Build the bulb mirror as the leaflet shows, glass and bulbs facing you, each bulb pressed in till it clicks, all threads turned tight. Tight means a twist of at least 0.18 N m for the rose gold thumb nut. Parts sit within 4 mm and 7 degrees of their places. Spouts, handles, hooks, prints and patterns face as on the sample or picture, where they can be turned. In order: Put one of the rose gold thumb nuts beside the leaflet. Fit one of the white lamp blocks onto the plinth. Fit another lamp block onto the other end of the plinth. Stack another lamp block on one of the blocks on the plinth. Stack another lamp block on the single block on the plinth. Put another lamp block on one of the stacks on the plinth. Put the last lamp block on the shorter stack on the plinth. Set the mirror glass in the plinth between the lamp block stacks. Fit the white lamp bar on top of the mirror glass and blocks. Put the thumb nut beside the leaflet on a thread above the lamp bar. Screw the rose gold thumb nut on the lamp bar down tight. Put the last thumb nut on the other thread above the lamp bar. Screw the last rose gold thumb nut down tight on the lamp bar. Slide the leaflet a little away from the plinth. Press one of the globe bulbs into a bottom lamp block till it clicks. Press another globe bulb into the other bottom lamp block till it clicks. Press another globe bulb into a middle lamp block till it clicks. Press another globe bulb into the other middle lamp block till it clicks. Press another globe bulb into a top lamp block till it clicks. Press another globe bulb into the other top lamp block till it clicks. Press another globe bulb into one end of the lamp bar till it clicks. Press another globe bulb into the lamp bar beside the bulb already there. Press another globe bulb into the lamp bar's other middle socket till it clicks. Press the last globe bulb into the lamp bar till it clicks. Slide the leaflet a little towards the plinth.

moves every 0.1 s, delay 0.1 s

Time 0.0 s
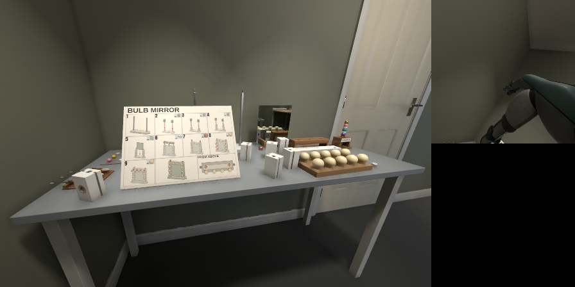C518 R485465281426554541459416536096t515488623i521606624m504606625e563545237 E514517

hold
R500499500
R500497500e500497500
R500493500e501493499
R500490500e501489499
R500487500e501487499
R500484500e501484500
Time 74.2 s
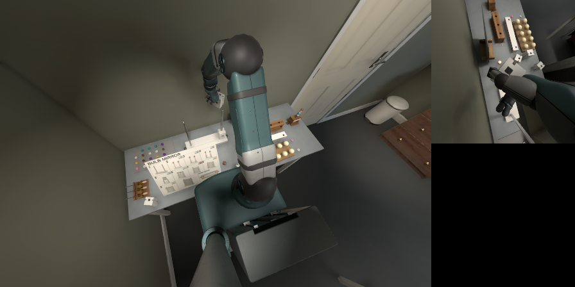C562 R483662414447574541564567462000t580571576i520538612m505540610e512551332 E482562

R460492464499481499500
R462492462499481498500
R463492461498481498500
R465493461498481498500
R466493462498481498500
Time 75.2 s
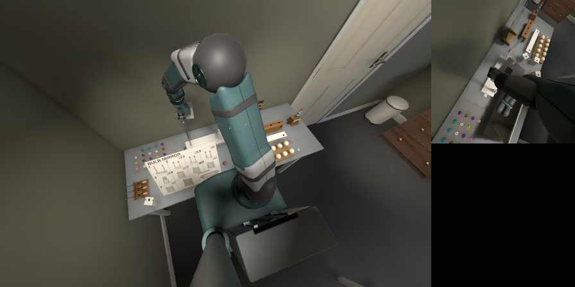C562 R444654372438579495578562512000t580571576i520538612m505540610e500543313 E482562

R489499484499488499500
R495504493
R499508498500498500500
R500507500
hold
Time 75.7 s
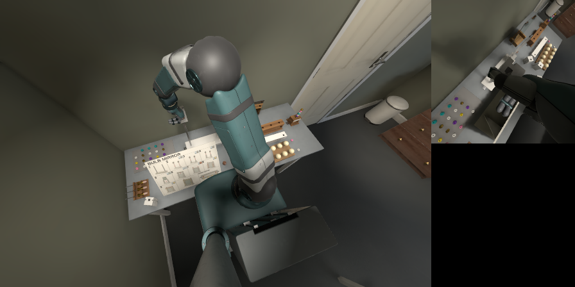C562 R439656364441579483575561524000t580571576i520539613m505540610e498543311 E482562

hold
R501499500
hold
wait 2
R501504501500501500500
R501508501500502500500
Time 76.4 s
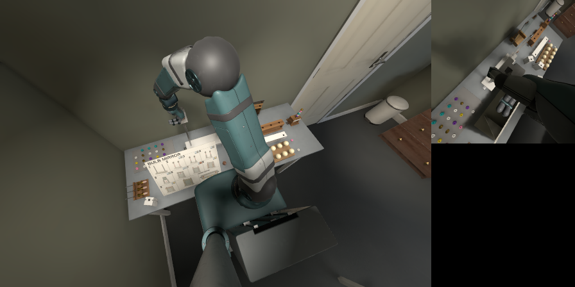C562 R439656364441579484575561524000t580571576i520538612m505540610e498543312 E482562

R500510501
R500511501
R501510500
R501507500
R500503500
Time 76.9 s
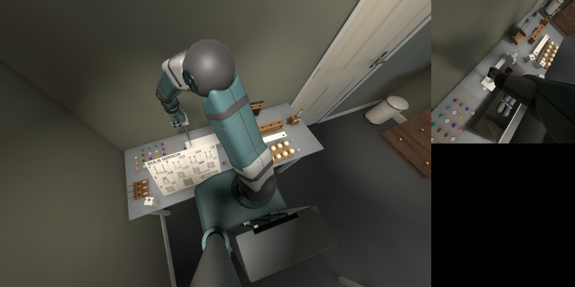C562 R439662365441579484576561523000t580571576i520538612m505540610e496545314 E482562

hold
hold
hold
R501502500
R501504500
R500507500
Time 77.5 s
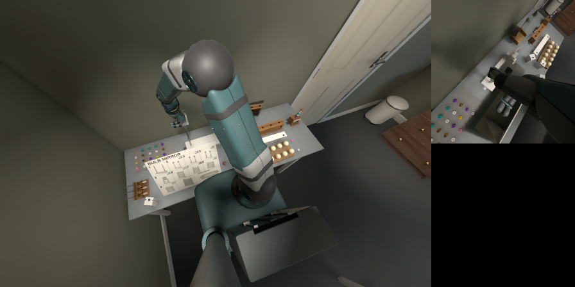C562 R439663365441579484576561523000t580571576i520539613m505540610e495546314 E482562

R500508500
R500507500
R501505500
hold
hold
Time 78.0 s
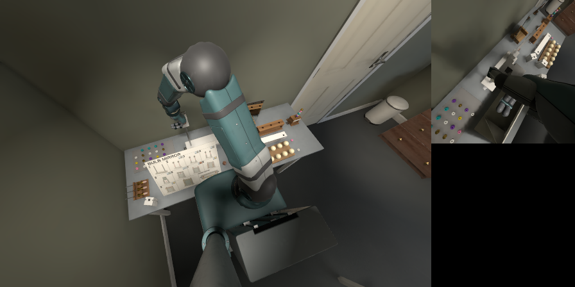C562 R439666365441579484576561523000t580571576i520538612m505540610e494547316 E482562

R500500500
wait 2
R501504500t485509499
R501510500
R500520500
R500529501
R500535501
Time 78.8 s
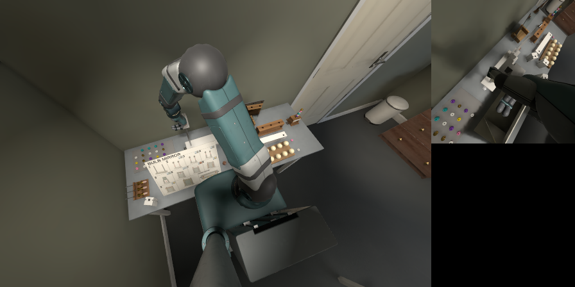C562 R439671365441579484576561523000t581571576i520538612m505540610e492549318 E482562

R501537501
R501538501
R501539501
R500539501
R500538501
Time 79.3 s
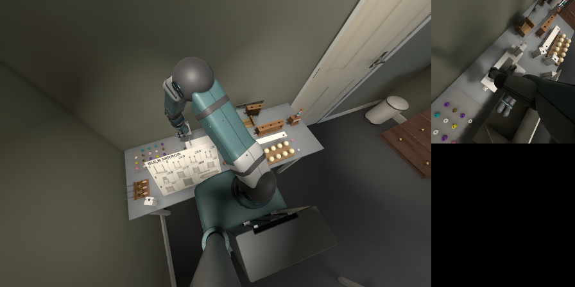C562 R439693365441579485576561523000t580571576i520538612m505540610e483563327 E482562

R501539501
R501539501
R501538501
R500538501
R500539501
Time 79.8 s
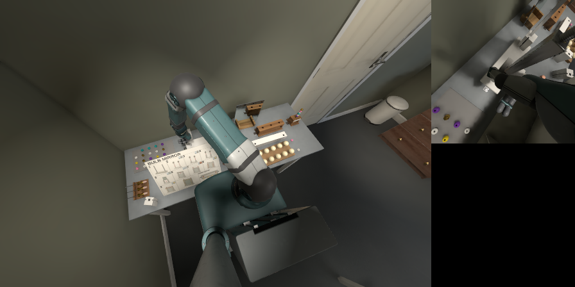C562 R439712365441579485576561523000t580571576i520538612m505540610e478575332 E482562

R501539501
R501536501
R501534501
R501526501
R500518501
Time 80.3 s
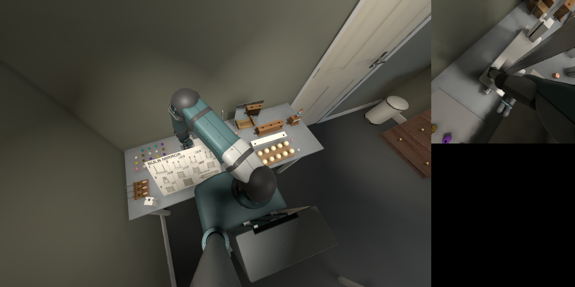C562 R439734365441579485576561523000t581571576i520538612m505540610e474595337 E482562

R500512501
R501507501
R501503501
hold
hold
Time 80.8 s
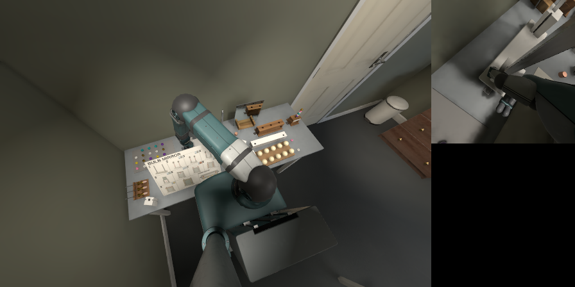C562 R439738365441579485576561523000t581571576i520537612m505540610e473598338 E482562

Rt509493500
hold
Rt508493499
Rt507494498i500501501
R499500501t506493498
Rt506493499
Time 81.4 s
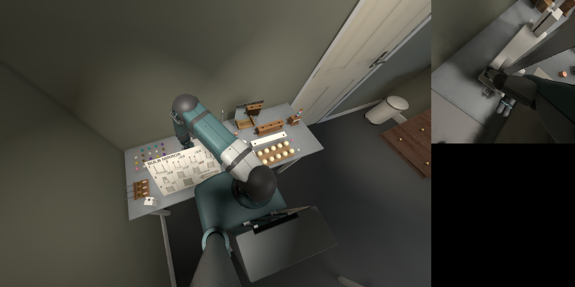C562 R440739365441579485576561523000t590563575i520536611m505540610e473598338 E482562

Rt505493499i500501500
Rt505493499
Rt505492499
Rt505492498
Rt504492498
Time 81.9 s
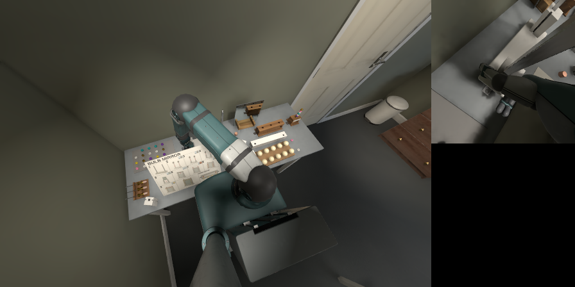C562 R440739365441579485576561523000t599553573i520537611m505540610e473598338 E482562

Rt504492498
R499499501t504492498
R499495499t504492498
R500490497500499500500t504492498
R498480496500498500500t503492498
